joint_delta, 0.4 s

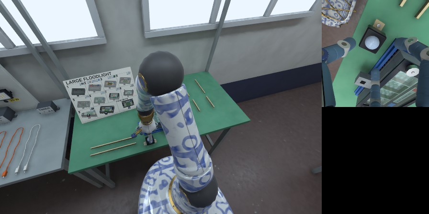R joints -18 28 -5 129 5 22 9, 402 84 888, 1 0 -100, 100 0 1, 71, tips 0 -44 147, 37 21 146, -37 22 147. Torso joints 585. Base. Camera 14 129 1604, 61 -19 -77, -29 -96 0

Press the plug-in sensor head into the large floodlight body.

R505521505499503480496499t500500500i500500500m500500500 B500500500
